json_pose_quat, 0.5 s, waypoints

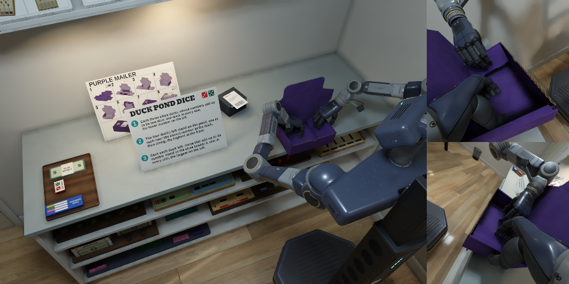R 497 -134 57, -4 4 -100, 8 100 3, 44, tips 15 17 125, 21 76 126, 3 78 126, -13 76 121, -28 78 109. L 515 17 19, -16 -4 -99, -1 100 -4, 51, tips 15 -14 124, 21 -79 125, 4 -80 125, -13 -80 121, -27 -81 110. Base. Camera -353 751 1290, 60 -22 -77, -36 -93 -1
{"right": {"position": [0.497, -0.134, 0.057], "rotation": [0.021, -0.039, -0.999, -0.017], "gripper": 0.044, "thumb": [0.015, 0.017, 0.125], "index": [0.021, 0.076, 0.126], "middle": [0.003, 0.078, 0.126], "ring": [-0.013, 0.076, 0.121], "little": [-0.028, 0.078, 0.109]}, "left": {"position": [0.515, 0.017, 0.019], "rotation": [0.082, 0.005, -0.996, 0.018], "gripper": 0.051, "thumb": [0.015, -0.014, 0.124], "index": [0.021, -0.079, 0.125], "middle": [0.004, -0.080, 0.125], "ring": [-0.013, -0.080, 0.121], "little": [-0.027, -0.081, 0.110]}, "base": [0.000, 0.000, 0.000]}

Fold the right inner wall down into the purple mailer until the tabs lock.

{"right": {"position": [0.495, -0.139, 0.025], "rotation": [0.125, -0.039, -0.991, -0.004], "gripper": 0.035, "thumb": [0.015, 0.027, 0.125], "index": [0.021, 0.073, 0.126], "middle": [0.004, 0.079, 0.126], "ring": [-0.013, 0.075, 0.122], "little": [-0.028, 0.068, 0.109]}, "left": {"position": [0.514, 0.018, 0.011], "rotation": [0.088, 0.004, -0.996, 0.013], "middle": [0.004, -0.082, 0.127], "ring": [-0.013, -0.079, 0.121]}}
